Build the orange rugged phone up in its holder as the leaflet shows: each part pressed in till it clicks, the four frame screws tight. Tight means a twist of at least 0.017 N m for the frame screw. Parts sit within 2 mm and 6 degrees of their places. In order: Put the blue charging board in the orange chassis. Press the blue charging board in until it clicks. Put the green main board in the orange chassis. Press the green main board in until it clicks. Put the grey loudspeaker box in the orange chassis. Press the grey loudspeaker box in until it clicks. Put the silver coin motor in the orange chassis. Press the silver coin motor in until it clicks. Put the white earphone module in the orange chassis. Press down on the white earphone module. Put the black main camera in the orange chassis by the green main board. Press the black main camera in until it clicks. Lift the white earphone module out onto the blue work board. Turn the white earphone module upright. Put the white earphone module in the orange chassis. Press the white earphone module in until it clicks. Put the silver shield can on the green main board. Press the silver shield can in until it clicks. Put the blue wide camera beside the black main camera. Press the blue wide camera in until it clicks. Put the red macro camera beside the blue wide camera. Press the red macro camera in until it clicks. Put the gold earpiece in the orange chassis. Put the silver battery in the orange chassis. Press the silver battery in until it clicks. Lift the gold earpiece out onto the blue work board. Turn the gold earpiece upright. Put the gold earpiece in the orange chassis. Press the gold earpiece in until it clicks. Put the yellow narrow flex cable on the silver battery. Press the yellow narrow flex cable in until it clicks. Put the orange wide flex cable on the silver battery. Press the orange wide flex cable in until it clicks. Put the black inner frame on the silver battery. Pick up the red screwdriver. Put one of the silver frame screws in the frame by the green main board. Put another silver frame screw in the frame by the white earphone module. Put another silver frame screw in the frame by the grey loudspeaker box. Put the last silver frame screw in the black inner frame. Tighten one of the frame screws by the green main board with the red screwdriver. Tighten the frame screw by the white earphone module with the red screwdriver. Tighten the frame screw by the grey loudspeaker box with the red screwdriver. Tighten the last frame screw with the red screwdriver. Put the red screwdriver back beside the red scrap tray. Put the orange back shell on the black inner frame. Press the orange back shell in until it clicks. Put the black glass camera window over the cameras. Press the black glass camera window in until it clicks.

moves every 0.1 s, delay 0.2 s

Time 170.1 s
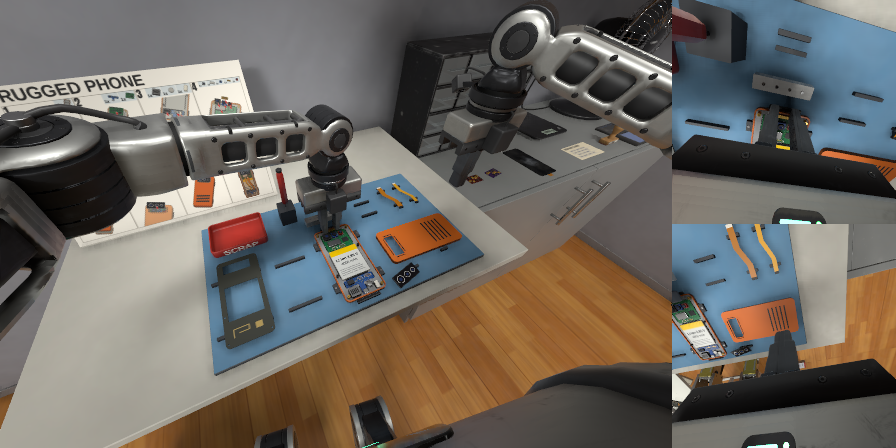C547 R557571341500600500591500541000e611535297 L499599338500600500591500540016e443532293 E485547

hold
L500500500500500500496
L500500500500500500509
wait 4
L500498500
L500495500
L500490500e500491501
L499486498
L495485489
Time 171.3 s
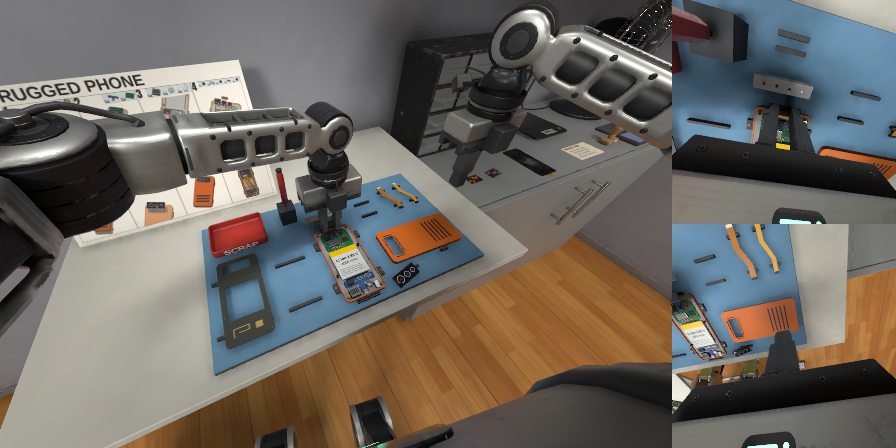C547 R557571341500600500591500541000e611536297 L499598338500600500591500540016e443532293 E485547

L490487478
L483492466
L479498457e461491491
L478504454e465493490
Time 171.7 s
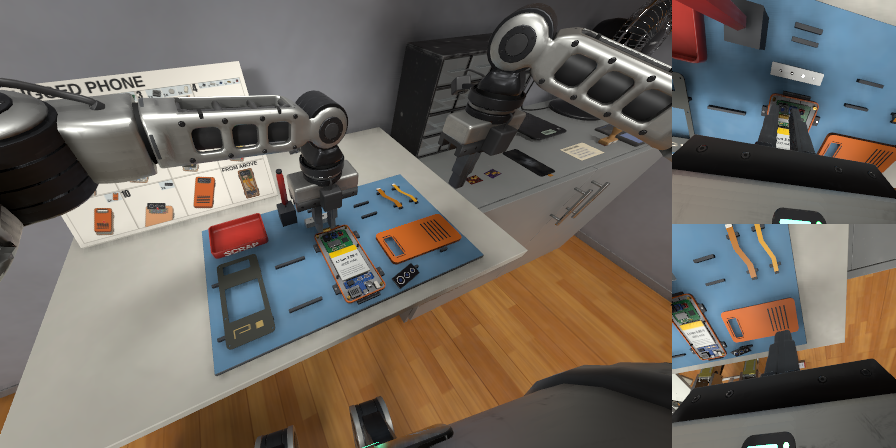C547 R557572341500600500591500541000e611536297 L495593331500600501591499540016e437527293 E485547

L479509456e468497489
L483512465
L488512476
L494508488
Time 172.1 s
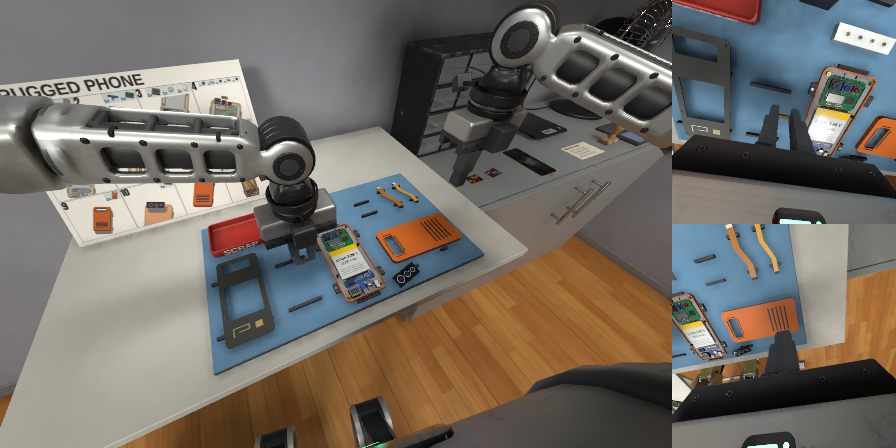C547 R557571341500600500591500541000e611535297 L486594312500600501591499540016e421524288 E485547

hold
L500501500
hold
hold
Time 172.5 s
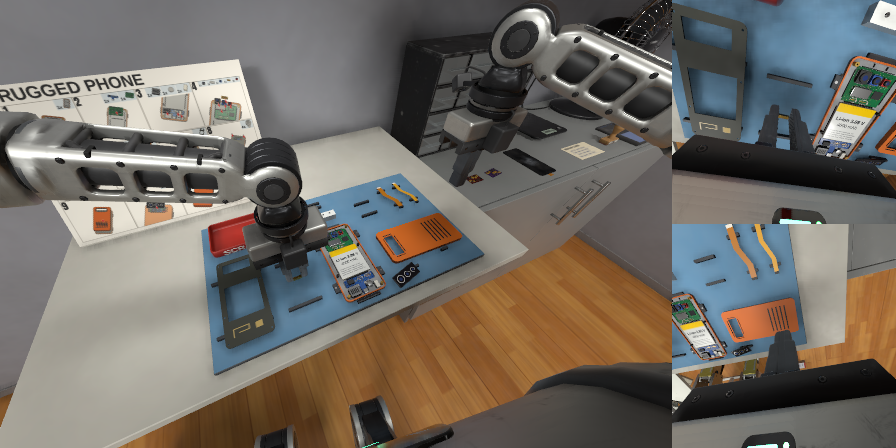C547 R557571341500600500591500541000e611535297 L484597308500600500591500540016e417525287 E485547

L500504500
L500507500
L500507501
L500506501
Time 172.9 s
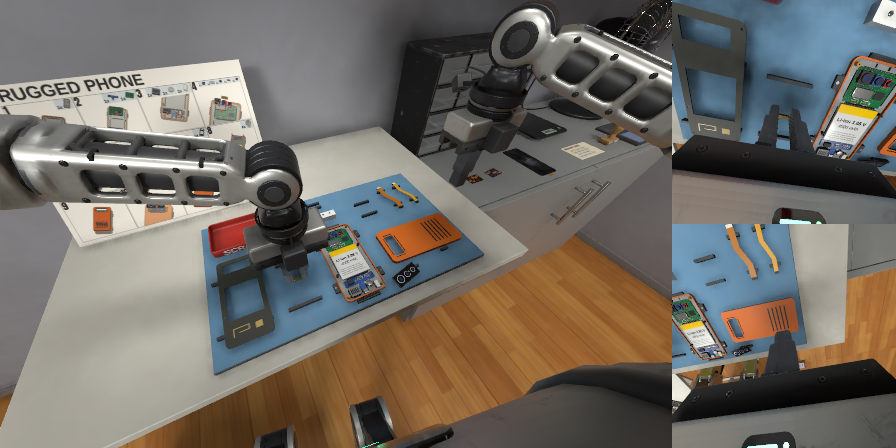C547 R557571341500600500591500541000e611535297 L484598307500600500591500540016e417525287 E485547

hold
L500502499500500500510
L500500499500500500509
L500500500
